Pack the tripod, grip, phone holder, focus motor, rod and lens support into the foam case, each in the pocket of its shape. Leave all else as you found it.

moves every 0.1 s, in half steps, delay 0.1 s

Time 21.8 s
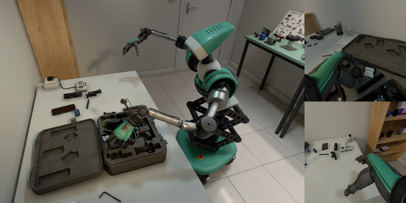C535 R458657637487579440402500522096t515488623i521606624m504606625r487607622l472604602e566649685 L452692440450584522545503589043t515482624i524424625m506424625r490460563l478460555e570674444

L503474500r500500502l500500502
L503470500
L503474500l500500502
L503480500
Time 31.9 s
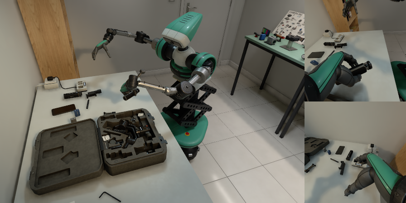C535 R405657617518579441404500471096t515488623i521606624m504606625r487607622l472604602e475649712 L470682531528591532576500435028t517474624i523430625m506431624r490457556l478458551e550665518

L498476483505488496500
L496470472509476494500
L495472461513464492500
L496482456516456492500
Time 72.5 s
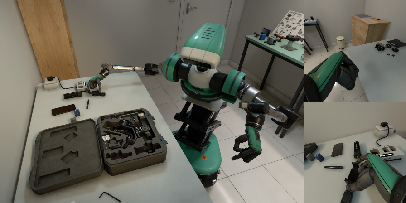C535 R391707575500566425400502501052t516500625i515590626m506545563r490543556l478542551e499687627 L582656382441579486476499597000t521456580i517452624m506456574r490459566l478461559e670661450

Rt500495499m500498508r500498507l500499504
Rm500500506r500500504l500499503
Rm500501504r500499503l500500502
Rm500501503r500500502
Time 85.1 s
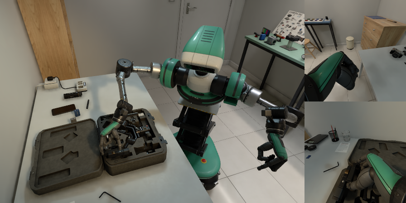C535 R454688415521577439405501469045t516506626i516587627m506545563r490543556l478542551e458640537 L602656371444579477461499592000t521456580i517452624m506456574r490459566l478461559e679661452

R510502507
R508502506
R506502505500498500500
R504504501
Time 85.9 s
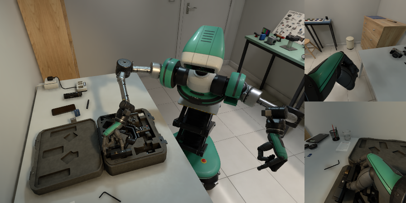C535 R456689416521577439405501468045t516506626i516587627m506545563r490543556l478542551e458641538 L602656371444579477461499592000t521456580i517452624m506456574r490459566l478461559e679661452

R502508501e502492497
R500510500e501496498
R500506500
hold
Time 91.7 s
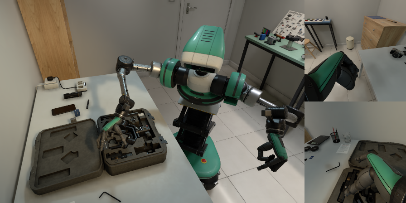C535 R456682417521577439405501468096t515488623i523604625m506607625r490540566l479539559e458636539 L602656371444579477461499592000t521456580i517452624m506456574r490459566l478461559e679660452

R458500551493512500500t500516501i500489500m500488500
R441500574490514500500t500511500m500488500
R429500587488518499500t500509500m500488500
R424500593486520499500t500504500i501496499m500490500
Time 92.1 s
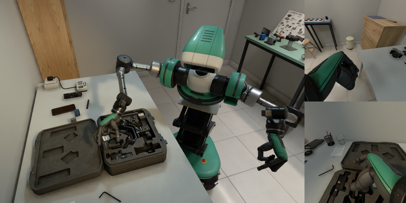C535 R447682428516573434403499476074t515504625i523591627m506594625r490540566l479539559e456640551 L602657371443579477461499592000t521456580i517452624m506456574r490459566l478461559e679660452

R423500595486520499500t500503500m500495500
R423502595487520500500i500495500m500497500
R423502595489520502500t500499500i500501500m500499500
R423502595489520502500t500508500i499497500m500495499r500500499l500500499
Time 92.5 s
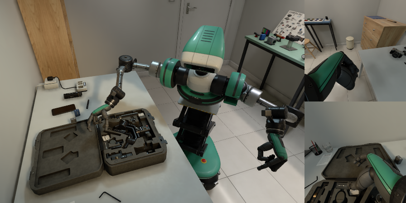C535 R430682448505566425400498491063t515508625i524587626m506586625r490540566l479539559e457649572 L602656371443579477461499592000t521456580i517452624m506456574r490459566l478461559e679660452

R425500596490522503500t500501500i500498500m501500500r500501500l500499500
R428500598493526502500t500507500i500495500m500496500r500500499e532540564
R431500598498528503500t500497500i500499500m500502501r500500501l500500501
R432500599500530503500m500501500
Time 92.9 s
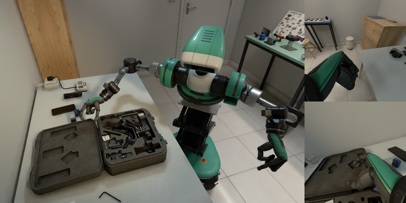C535 R413682469491561421400496508057t515512625i524585626m506583625r490540566l479539559e464660588 L602656371443579477461499592000t521456580i517452624m506456574r490459566l478461559e679660452

R436498600502534504500
R438498601505536504500e526520532
R442498602509538502500m500501500e519510522
R444498603514540501500e513506515
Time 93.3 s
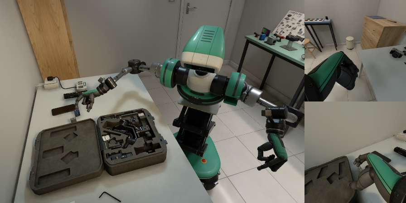C535 R398682492471561426405493532059t515510625i523584626m506584625r490540566l478539560e471666597 L602656371443579477461499592000t521456580i517452624m506456574r490459566l478461559e679661452

R446498604517544501500e507502508
R448498604518546499500e498494499
R450498605521548496500
R450498605523548493500
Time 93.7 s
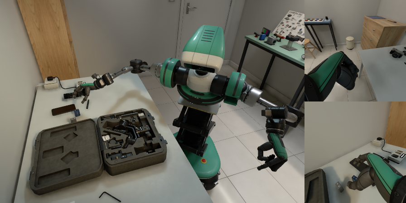C535 R386682515451569446420489559060t515509625i523584626m506585625r490540566l478539560e473667600 L602656371443579477461499592000t521456580i517452624m506456574r490459566l478461559e679660452

R450496605523548490500
R448498604523550490500
R451504598521546489500
R455512589518542489500
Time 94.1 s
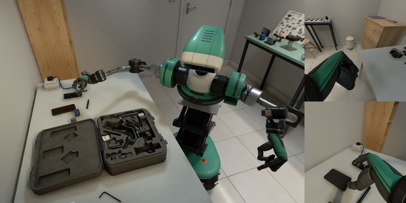C535 R374682540442579478444482581060t515509625i523584626m506585625r490540567l478539560e470665596 L602656371443579477461499592000t521456580i517452624m506456574r490459566l478461559e679660452

R462524577516534489500
R469534564512526491500
R476540547508518493500
R484538531505510496500
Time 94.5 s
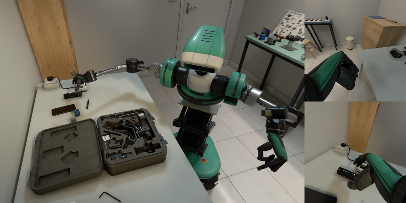C535 R366688559447585501464476590060t515509625i523584626m506585625r490540567l478539560e466661591 L602656371444579477461499592000t521456580i517452624m506456574r490459566l478461559e679660452

R489528517503506500500
R496516509
R499506504
R500502503
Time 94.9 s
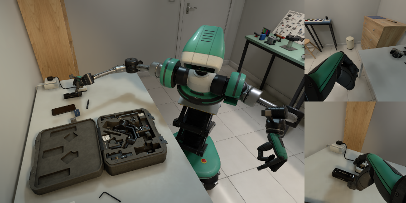C535 R364694564448585506469475592060t515509625i523584626m506585625r490540567l478539560e465661590 L602656371444579477461499592000t521456580i517452624m506456574r490459566l478461559e679660452

hold
hold
hold
R493506500
R484516501501500498500
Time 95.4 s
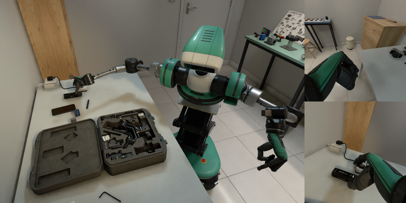C535 R364695564448585506469475592060t515509625i523584626m506585625r490540567l478539560e465661590 L602656371444579477461499592000t521456580i517452624m506456574r490459566l478461559e679660452

R472528501
R463538499
R467540500
R476538502t500501500i500498500m500497500
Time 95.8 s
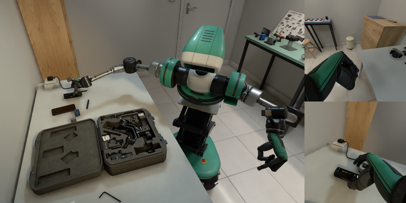C535 R358700564449585507469474592060t515509625i523584626m506585625r490540567l478539560e462658585 L602656371444579477461499592000t521456580i517452624m506456574r490459566l478461559e679660452

R483532502500498500500t500504500i500496500m500495500
R487524500i500496500m500495500
R493516500i500495500m500496500
R497508500t500503500
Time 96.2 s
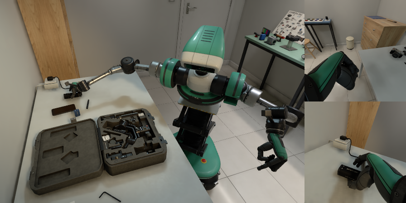C535 R354707564448585506469474591054t515512625i523581626m506581625r490540567l478539560e460656580 L602656371444579477461499592000t521456580i517452624m506456574r490459566l478461559e679660452

R499502502t500507499i500496499m500496499r500500499l501500499
Rt500501500i500499500m500499500
Rt500501500
Rt500501500i500498500m500498500
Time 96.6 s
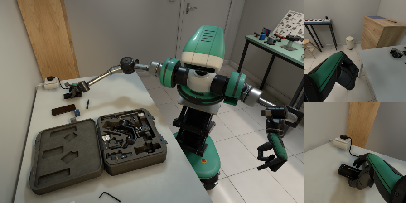C535 R353709564448585506468474591046t515516625i523577625m506577625r490540566l479539559e459656579 L602656371444579477461499592000t521456580i517452624m506456574r490459566l478461559e679660452

Rt500508500i500492500m500492500
Rt500512500i500488500m500488500
Rt500502500i500498500m500498500
Rt501508498i500499499m500499499r500500499
Rt502520494i499493497m500494496r500500497l500500498
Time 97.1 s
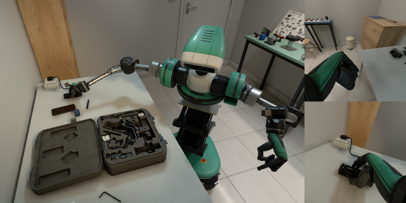C535 R353709564448585506468474591033t515522625i524570626m506569626r490540566l479539559e459656579 L602656371444579477461499592000t521456580i517452624m506456574r490459566l478461559e679660452

Rt503531489i498486496m500487495
Rt503529490i498485496r500500497l501500497
Rt503530489i498483496m499484495r500500497
R500490500i499482496l501501498
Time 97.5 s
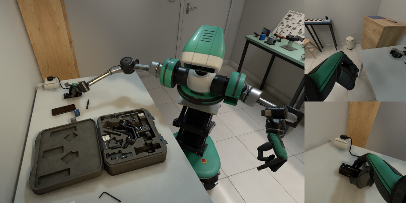C535 R353709564448585506468474591029t515526624i523571625m507570624r490540562l479539557e459656579 L602656371444579477461499592000t521456580i517452624m506456574r490459566l478461559e679660452

R500480500r500500497l500500498
R501464498l500500498
R503454500t503531488i498484495r500501497l500500498
R502458501
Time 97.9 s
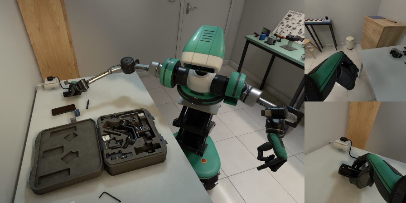C535 R353704564448585506468474591029t515525624i524569625m506569625r490540559l479539554e460656580 L602656371444579477461499592000t521456580i517452624m506456574r490459566l478461559e679660452

R500470500r500501498l500501498
R500486500
hold
Rr499501499l500501499
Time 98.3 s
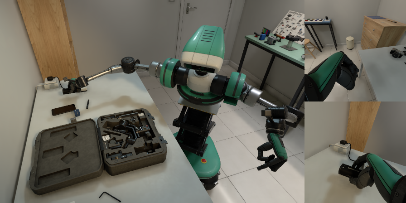C535 R353699564448585506468474591029t515525624i524569625m506569625r491541557l479541552e460656581 L602656371444579477461499592000t521456580i517452624m506456574r490459566l478461559e679660452

hold
R501494498
R506484492500498500500r500502499
R514470485499494502500
R523448473499486502500
R534428458498480503500
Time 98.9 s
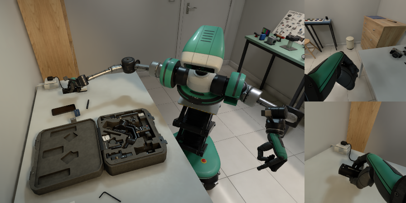C535 R354696563448585505467474591029t515525624i524569625m506569625r490543556l478541551e461657583 L602656371444579477461499592000t521456580i517452624m506456574r490459566l478461559e679660452

R546422447496472505500
R554432438495464506500e526526542
R560452430494458508500e530528543
R565470424494452508500e533530543
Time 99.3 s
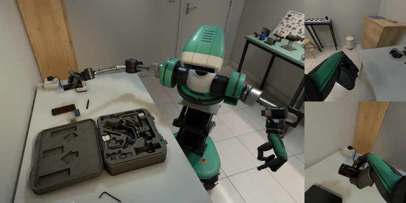C535 R364681551446584492450475583029t515525624i524569625m506569625r490543556l478541551e466662591 L602656371444579477461499592000t521456580i517452624m506456574r490459566l478461559e679660452

R567484418492446507500
R570492415491444506500
R571494413488442503500
R570496415489442502500
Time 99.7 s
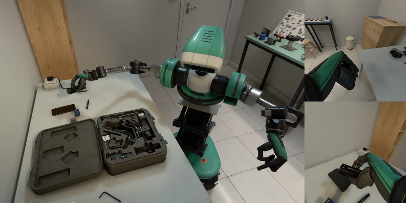C535 R378676533448579468424475560029t515525624i524569625m506569625r490543556l478541551e473669599 L602656371444579477461499592000t521456580i517452624m506456574r490459566l478461559e679661452

R568496414489442502500e523514520
R569498412489442502500
R572498412490442500500
R574498413491442498500
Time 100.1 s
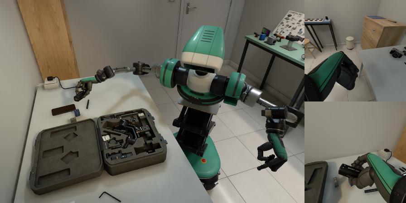C535 R393675513466575443406476525029t515525624i524569625m506569625r490543556l478541551e478674603 L602656371444579477461499592000t521456580i517452624m506456574r490459566l478461559e679661452

R575498414492442497500
R579498417495442496500e491488496
R581498416497442498500e483476492
R585500419500442497500
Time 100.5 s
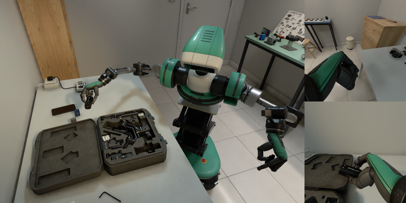C535 R410675494493572431404477486029t515525624i524569625m506569625r490543556l478541551e477674602 L602656371444579477461499592000t521456580i517452624m506456574r490459566l478461559e679661452

R586502420501442498500
R589500419500442500500
R592502422502444501500
R595502424503444502500
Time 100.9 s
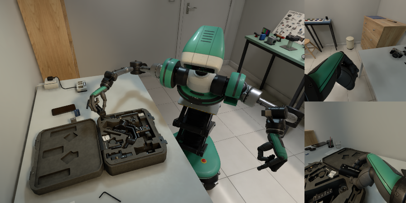C535 R429675477521573435418477448029t515525624i524569625m506569625r490543556l478541551e472669597 L602656371444579477461499592000t521456580i517452624m506456574r490459566l478461559e679661452

R597504425502444504500
R599504427504444505500
R600504428502444507500
R601502426502446507500
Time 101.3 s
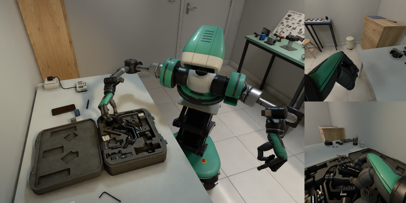C535 R451676461542576450447476419029t515525624i524569625m506569625r490543556l478541551e463660586 L602656371444579476461499592000t521456580i517452624m506456574r490459566l478461559e679661452

R600502425500446507500
R599504427500446507500e477438395
R599506427500446507500e484456385
R599506427498448506500e494470380
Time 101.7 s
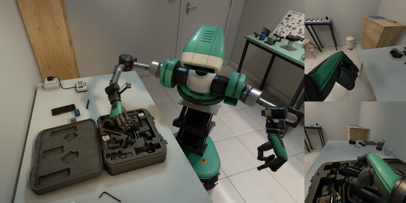C535 R473677445553580471485475404029t515525624i524569625m506569625r490543556l478541551e457645567 L602656371444579476461499592000t521456580i517452624m506456574r490459566l478461559e679661452

R592506432496454505500e503482387 Le499498502
R579518442496460505500
R558524456498472503500
R539532472499484502500
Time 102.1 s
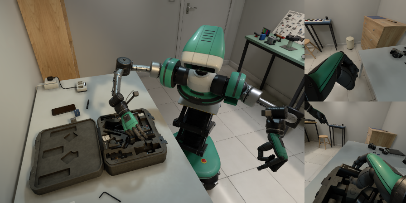C535 R492679431555583489521474406029t515525624i524569625m506569625r490543556l478541551e457641542 L602656371444579476461500592000t521456580i517452624m506456574r490459566l478461559e679661452

R522524484497492500500
R512516491497496500500t505531489m500485493
hold
R502498501500500500500
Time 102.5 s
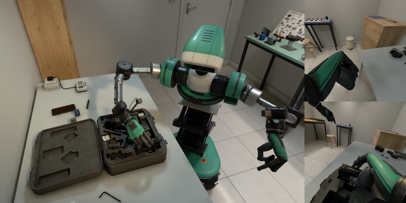C535 R498685427555583494530473408029t515525624i524569625m506569625r490543556l478541551e458643535 L602657371444579477461499592000t521456580i517452624m506456574r490459566l478461559e679661452

hold
R500498500
R500498500
hold
hold
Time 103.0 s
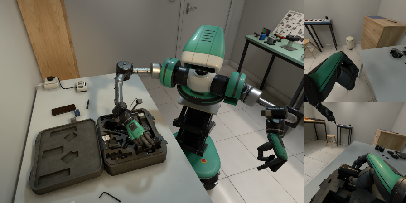C535 R499686427555583494530473408029t516524624i524569625m506568624r490543556l478541551e458643534 L602656371444579477461499592000t521456580i517452624m506456574r490459566l478461559e679661452

R499500502
R499504502
R499506502
R499506502
R499506502502502501500
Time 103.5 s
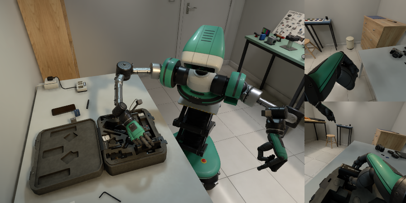C535 R498687427555583494530473408029t516524624i524569625m506568624r490543556l478541551e458644535 L602656371444579477461499592000t521456580i517452624m506456574r490459566l478461559e679661452

R500508503
R502508501
R500508500
R500508500
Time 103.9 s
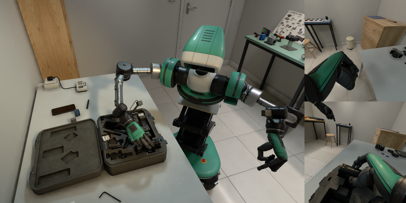C535 R498689427555583494529474408029t516524624i524569625m506568624r490543556l478541551e458644535 L602656371444579477461499592000t521456580i517452624m506456574r490459566l478461559e679661452

R500508500
R502506501
R500506500
R499508502
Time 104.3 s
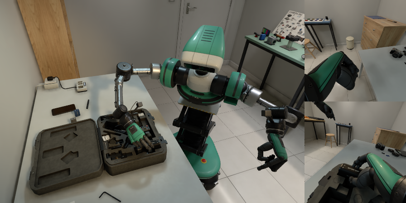C535 R498691427555583494529474408029t516525624i524569625m506568624r490543556l478541551e458645534 L602656371444579477461499592000t521456580i517452624m506456574r490459566l478461559e679661452

R499508502
R502508501
R502508501
R502506501
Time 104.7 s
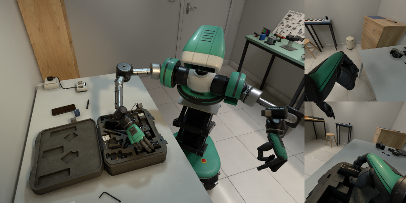C535 R498693427555583494529474408029t516525624i524569625m507568624r490543556l478541551e458646534 L602656371444579477461499592000t521456580i517452624m506456574r490459566l478461559e679661452

hold
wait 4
R499496502
hold
hold
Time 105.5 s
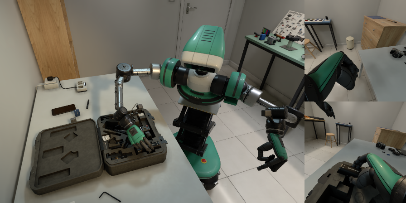C535 R498694427555583494529474408029t516525624i524569625m507568624r490543556l478541551e458646534 L602656371444579477461499592000t521456580i517452624m506456574r490459566l478461559e679661452

hold
Rt501517496i499492498m500493498
Rt499500500i500499500m500499500
Rt500499500i500501500m500501500
Rt501499500i500502500m500502500
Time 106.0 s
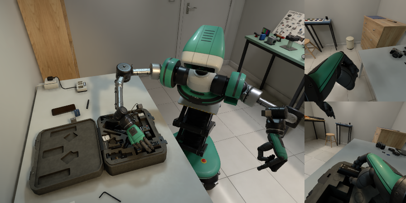C535 R498694427555583494529474408030t515523624i524569625m507569625r490543556l478541551e458646534 L602656371444579477461499592000t521456580i517452624m506456574r490459566l478461559e679661452

Rt501499500i500503500m500502500
Rt500496500i500504500m500504500r500499501l500499501
Rt500497500m500503500r500499502l501498503
Rr500498506l501498505
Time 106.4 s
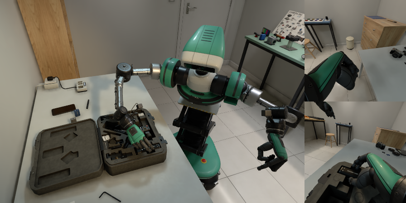C535 R498694427555583494529474408035t516521624i524572625m507571625r490543556l478541551e458646534 L602656371444579477461499592000t521456580i517452624m506456574r490459566l478461559e679661452

R500496500r500499504l500499503
R500490500r500497504l500500502
R499480502r500498503l500500502
R497468500r500499503
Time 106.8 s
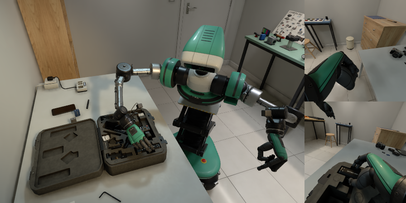C535 R498693427555583494529474408039t515519624i524574625m507573625r490541561l478539555e458646534 L602656371444579477461499592000t521456580i517452624m506456574r490459566l478461559e679661452

R497460500t500501500r500500502
R497460500r500500502l500500502
R499468502r500500502
R499478502
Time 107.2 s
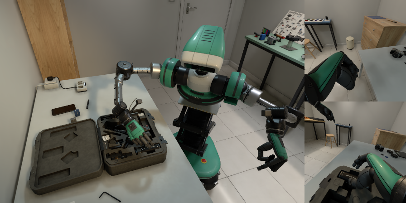C535 R498685427555583494529474408039t515520624i524574625m507573625r490539564l478539557e458643535 L602656371444579477461499592000t521456580i517452624m506456574r490459566l478461559e679661452

R500490500r500501501l501500501
R500496500
hold
hold
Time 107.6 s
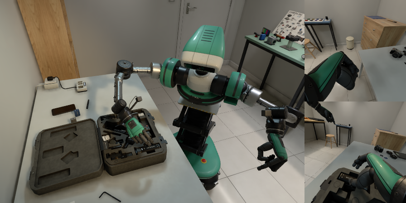C535 R498682427555583494529474408038t516520624i524574625m507573625r490540566l479539559e458642535 L602656371444579477461499592000t521456580i517452624m506456574r490459566l478461559e679661452

Rt499499500i499502501
Rt499492501i498510502m499492496
Rt499481501i495521501m498478480
Rt500473500i495526499m499472461
Rt501475498i494522497m501480456
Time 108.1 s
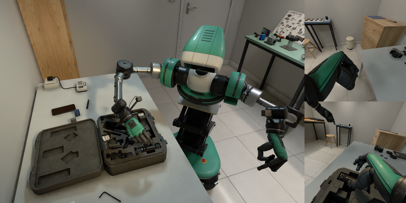C535 R498682427555583494529474408050t514508626i521589627m505557613r490540566l479539559e458642535 L602656371444579477461499592000t521456580i517452624m506456574r490459566l478461559e679661452

Ri496512497m501492471
Ri497504498
Rm500500496
hold
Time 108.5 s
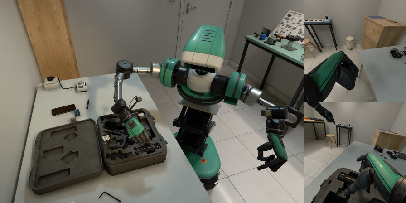C535 R498682427555583494529474408071t515488623i516605624m506544576r490540566l479539559e458642535 L602656371444579477461499592000t521456580i517452624m506456574r490459566l478461559e679661452

hold
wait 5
R488498509501504498500t500508501i500490502
R474500521504512495500t500514501i500484501
R451500541507522490500t500515500i500483496
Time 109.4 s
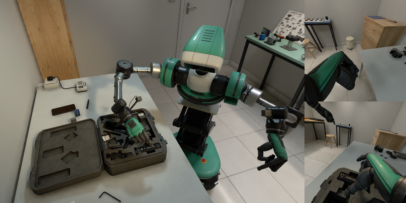C535 R497682428555583494528474407069t516489623i515604624m506544574r490540566l479539559e458642536 L602657371444579477461499592000t521456580i517452624m506456574r490459566l478461559e679661452

R429500557510532487500t500512495i500487490
R415500569509540484500t500512488i501488483
R407502575510542480500t500512484i501489487
R406502577509542479500t500510487i501491493
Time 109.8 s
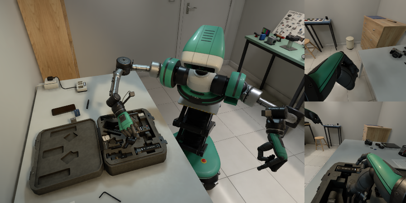C535 R483682439560578485504478402040t516508620i516582615m506544574r490540566l479539559e455644553 L602656371443579477461499592000t521456580i517452624m506456574r490459566l478461559e679661452

R406502577507542480500i500497499
R406502577505542481500i500498500
R408502578503542482500t500502499
R411502581504540485500t501504499i501496498m500500499r500500499
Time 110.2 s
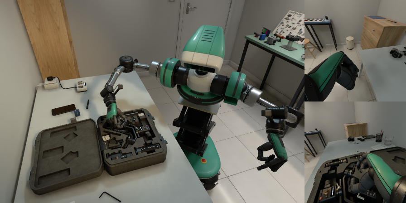C535 R462682455564569468469485406026t516518607i516574608m506544574r490540566l479539559e458652576 L602656371443579477461499592000t521456580i517452624m506456574r490459566l478461559e679661452

R413500582504538488500t501502500i500499500m500499500r499500500
R416500584503538492500t500503499i500497499
R417500585502538497500t500500501i500502501m500500501
R421498588504536501500t500500501e541526551
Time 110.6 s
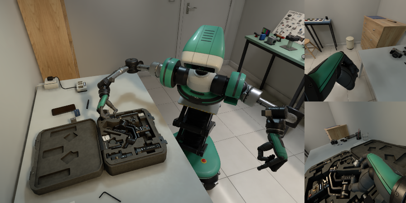C535 R443683473559564450442490419021t517521606i517572607m506543574r490540566l479539559e467663592 L602656371443579477461499592000t521456580i517452624m506456574r490459566l478461559e679661452

R422498589508536503500t500499500r501500500e541512549
R425500591514536505500
R429498594517534508500
R430496595518532509500
